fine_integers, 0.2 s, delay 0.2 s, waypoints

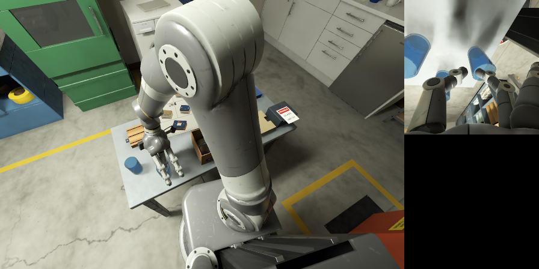R 326 258 100, -29 12 -95, -85 -49 20, 16, tips 0 -21 176, 30 125 157, 0 19 178, -30 124 157. Base. Camera 7 140 773, 52 -13 -84, -24 -97 0
32596,25792,9953,26216,-15667,-4816,1618,0,-2082,17629,3034,12458,15714,0,1866,17812,-3035,12446,15700,0,0,0

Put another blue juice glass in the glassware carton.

32606,25777,10025,26157,-15647,-4775,75,0,-1146,17633,3034,12354,15769,0,1063,17822,-3034,12455,15691,-1,0,0
